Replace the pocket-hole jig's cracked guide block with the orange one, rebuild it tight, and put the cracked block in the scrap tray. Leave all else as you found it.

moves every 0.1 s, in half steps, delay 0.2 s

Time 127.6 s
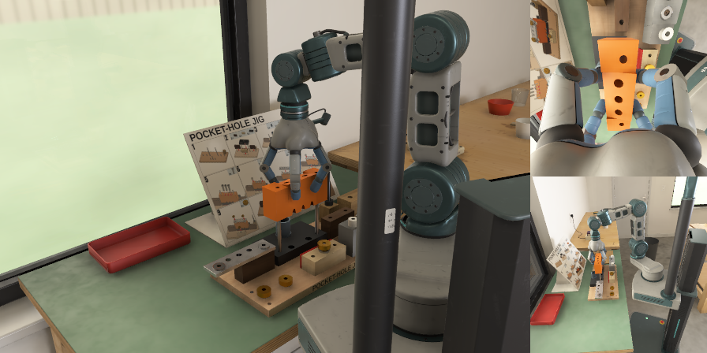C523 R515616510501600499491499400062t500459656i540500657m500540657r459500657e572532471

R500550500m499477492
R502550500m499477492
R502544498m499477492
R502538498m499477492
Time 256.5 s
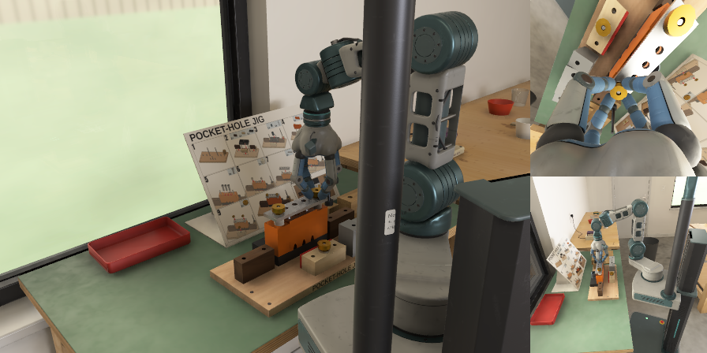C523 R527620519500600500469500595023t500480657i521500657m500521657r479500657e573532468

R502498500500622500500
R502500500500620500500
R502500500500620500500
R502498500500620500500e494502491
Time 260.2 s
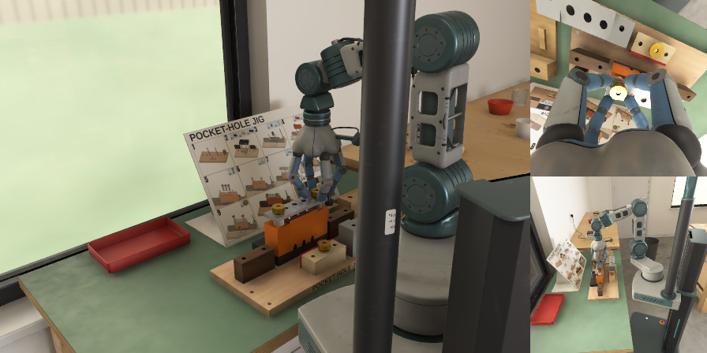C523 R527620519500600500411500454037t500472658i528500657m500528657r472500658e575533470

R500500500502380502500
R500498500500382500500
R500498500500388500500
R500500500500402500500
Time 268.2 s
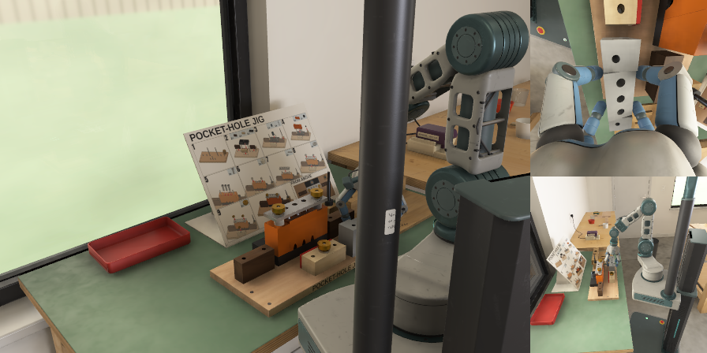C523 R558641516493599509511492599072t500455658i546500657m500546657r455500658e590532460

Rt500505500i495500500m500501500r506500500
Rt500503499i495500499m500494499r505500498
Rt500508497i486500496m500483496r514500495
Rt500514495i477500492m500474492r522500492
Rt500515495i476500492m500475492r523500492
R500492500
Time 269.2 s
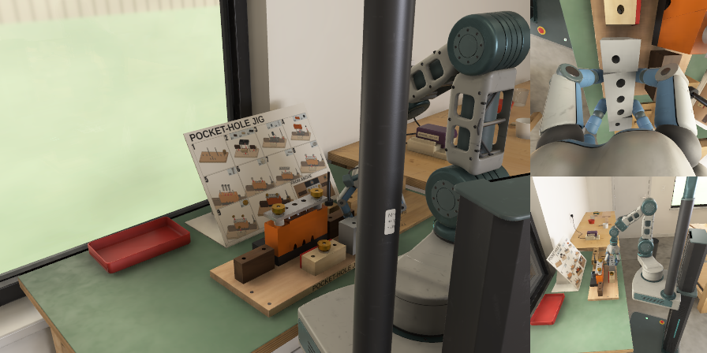C523 R558635515493599509511492599063t500460657i542500657m500542657r461500657e591533457

R496392462
R480396463
R459406468
R434424475
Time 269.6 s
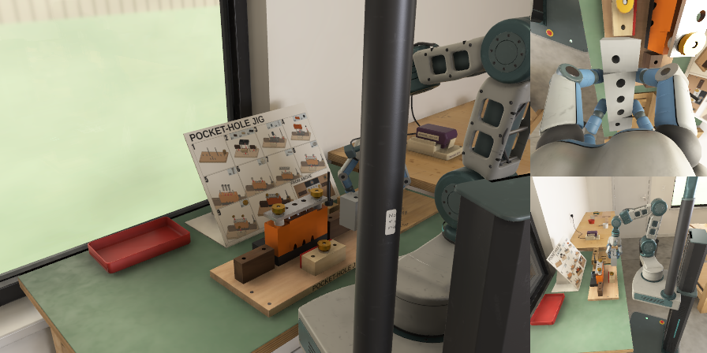C523 R556616509493599510511491599063t500460657i542500657m500542657r461500657e601534445

R409446486498502500500
R393468496
R386484503
R385494506
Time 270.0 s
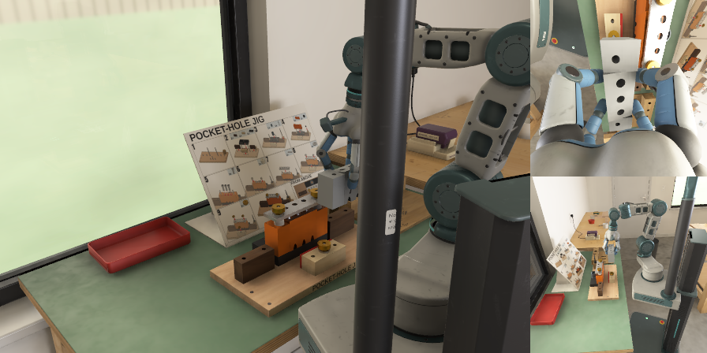C523 R539604505493599509512492599063t500460657i542500657m500542657r461500657e598534453

R387496507500500500500
R387498507
R386498509
R386498509
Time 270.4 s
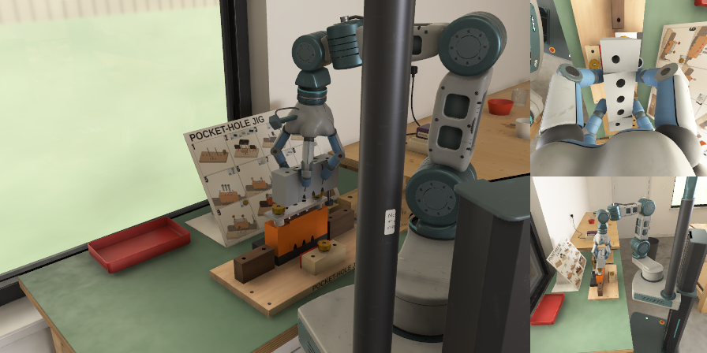C523 R514603507494599508512493599063t500460657i542500657m500542657r461500657e581533466

R387496509t500513496i477501492m501476492r522501492
R387498507500500500500i477501492m501476492r522501492
R387500507i477501492m501476492r522501492
R388504511i477501492m501476492r522501492
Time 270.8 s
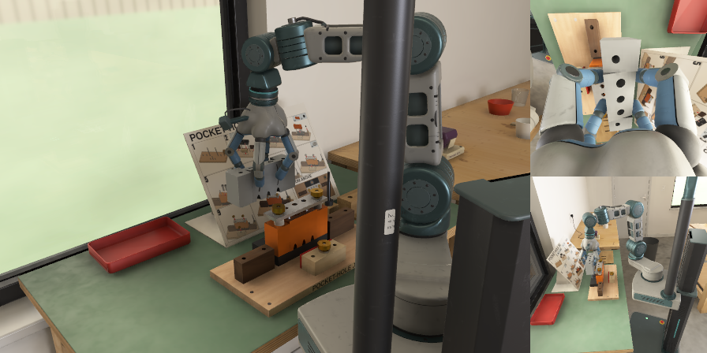C523 R490603509494600508512493599063t500460657i541500657m500542657r461500657e559533474

R391510515i477501492m501476492r522501492
R393520518i477502492m501476492r522502492
R394530522i477502492m501476492r522502492
R397540527i477502492m501476492r522502492
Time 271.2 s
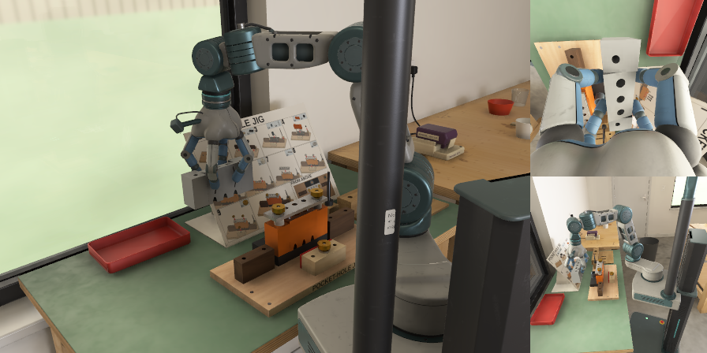C523 R466606512495600507512493599063t500460657i541500657m500542657r461500657e536538479

R404548530i477502492m501476492r522502492
R409554533500502502500i477502492m501476492r522502492
R411556535i477502492m501476492r522502492
R414560536i477502492m501476492r522502492
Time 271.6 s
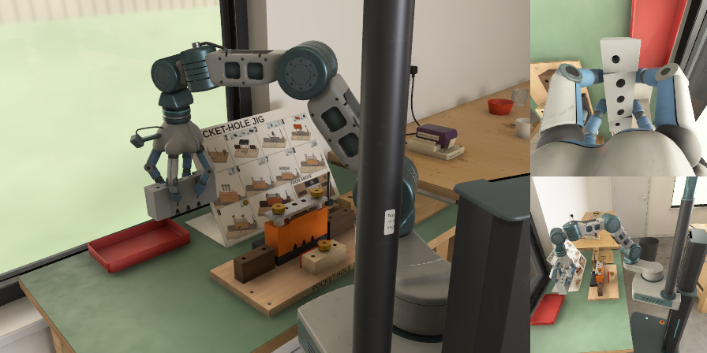C523 R443618519495600507513494599063t500460657i541500657m500542657r461500657e514547484

R417562534i477502492m501476492r522502492
R430558529i477502492m501476492r522502492
R451548520i477502492m502476492r522502492
R474530514i477502492m502476492r522502492
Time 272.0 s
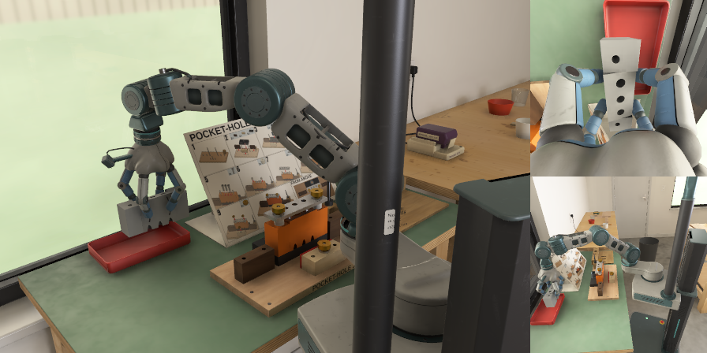C523 R428630525495600507513494599063t500460657i541500657m500542657r461500657e496561489

R493510507i477502492m502476492r522502492
R500498502i477502492m502476492r522502492
R502496500i477502492m502476492r522502492
Ri477502492m502476492r522502492
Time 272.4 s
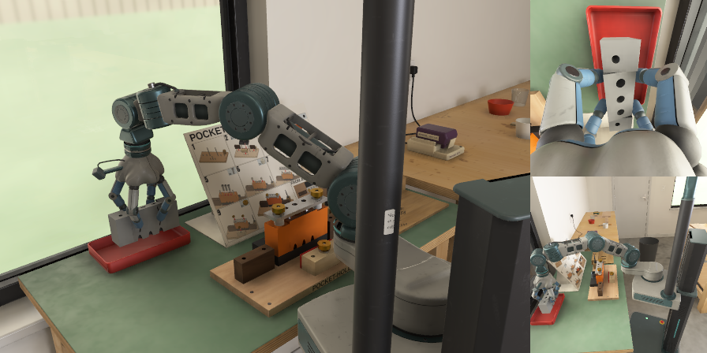C523 R424634527494600507513493599063t500460657i541500657m500542657r461500657e492564490

R502508500i477502492m502476492r522502492
R502526500i477502492m502476492r522502492e501514506
R502538500i477502492m502476492r522502492
R500540500i477502492m502476492r522502492
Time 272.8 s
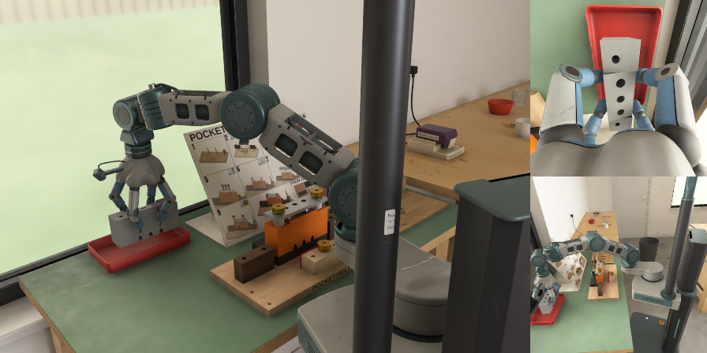C523 R424637526494600508513493599063t500460657i541500657m500542657r461500657e492565490

R502530498i477502492m502476491r522502492
R502520500i477503492m502476491r522503492
R502508502500500500500i477503492m502476492r522503492
R500502500i477503492m502476492r522503492
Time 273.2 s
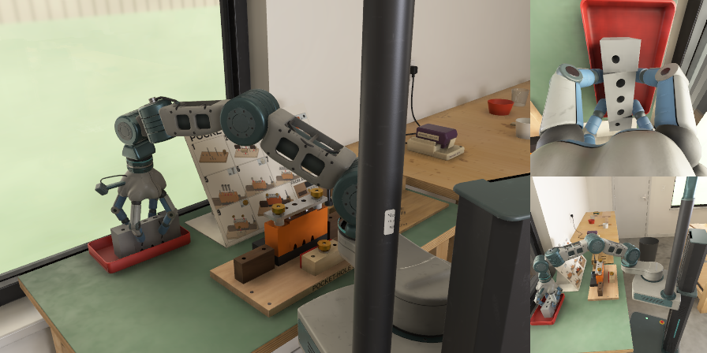C523 R424644526494600508513493599063t500460657i541500657m500542657r461500657e492568491

Ri477503492m502476492r522503492
Ri477503492m502477492r522503492
Ri478503492m502477492r522503492
R502500500t500507498i488501497m501488497r511501497
Rt500499500i500500501m500499500r501500500
R500498500t500498500i502500500m500502500r498500500
Rt500496500i504500500m500504500r496500500
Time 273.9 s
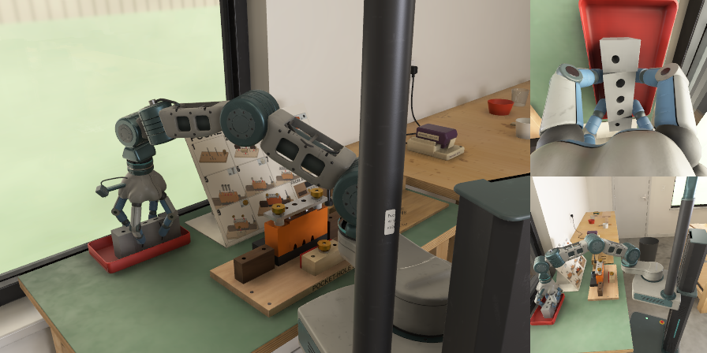C523 R424645526494600508513493599066t500459657i543500657m500543657r460500657e492568491

R500482500t500490500i510500500m500510500r488500500
R502454500t500478500i522500500m500522500r476500499
R500430500t500482501i517500500m500518500r481500500
R500418500t500490500i510500500m500509500r489500500
R507424494
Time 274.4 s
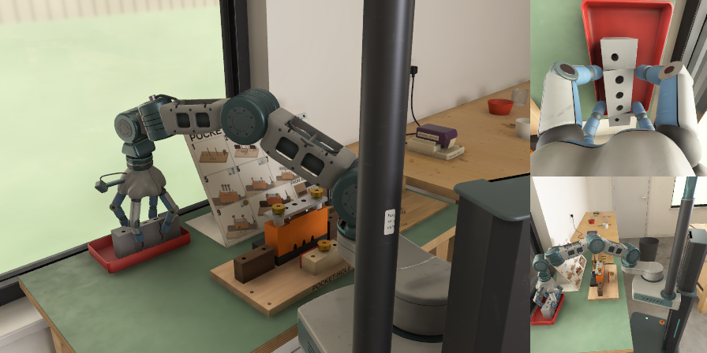C523 R424638526494600508513493599095t500443657i556500658m500557658r444500657e492565490

R520440486500500498500t500501500
R539452471
R553454458
R557460458
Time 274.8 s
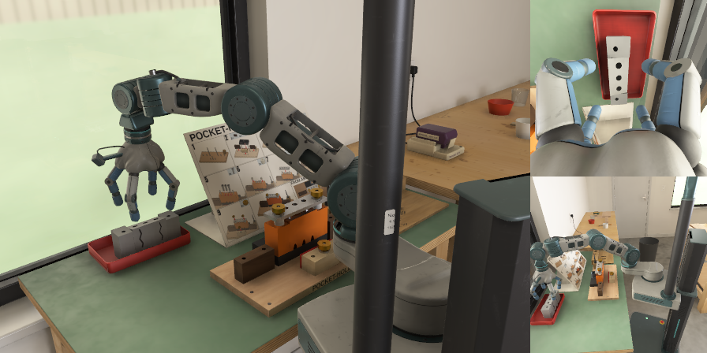C523 R427624524494600507513493599105t500438657i562500658m500562657r438500658e496558487

R546470466
R528484478
hold
hold
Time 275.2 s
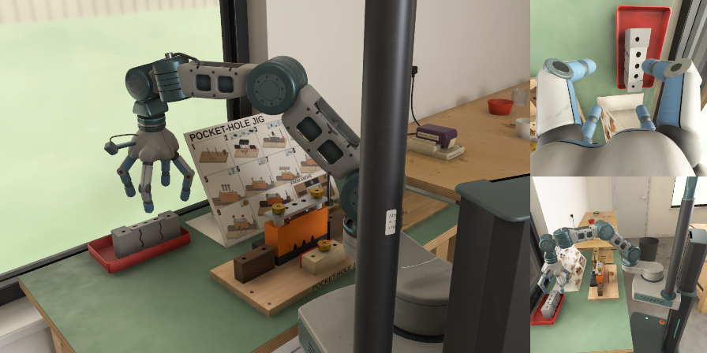C523 R437616516494600508513493599105t500439657i562500658m500562657r438500658e508549483

hold
hold
hold
hold
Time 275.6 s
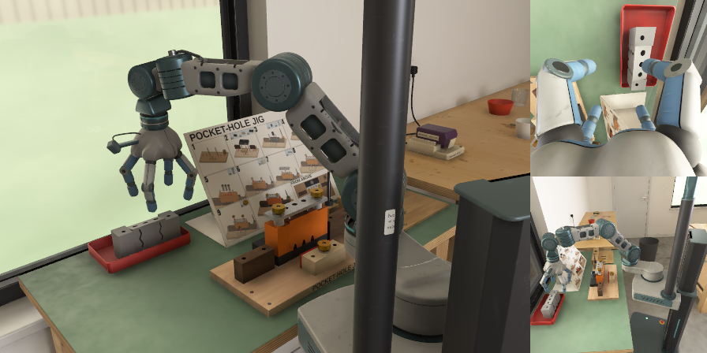C523 R438616516495600507513493599105t500439657i562500658m500562657r438500658e507549483

hold
hold
hold
hold
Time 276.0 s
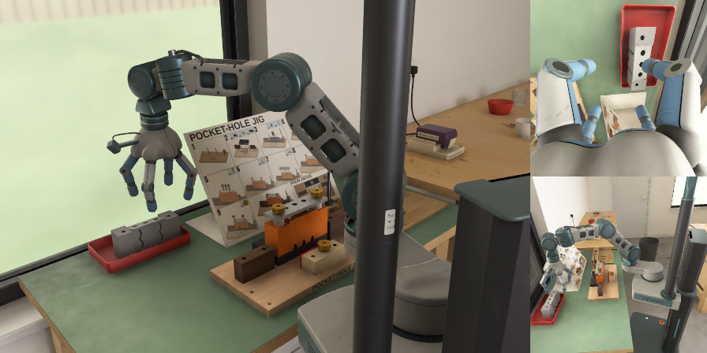C523 R438616516495600507513493599105t500439657i562500658m500562657r438500658e507549483

hold
hold
hold
hold
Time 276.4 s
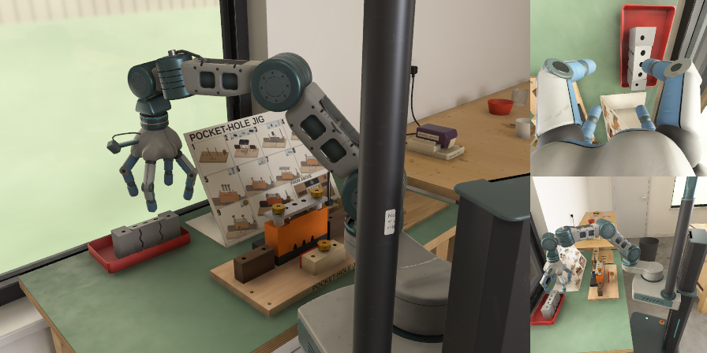C523 R438616516495600507513493599105t500439657i562500658m500562657r438500658e507549483

done
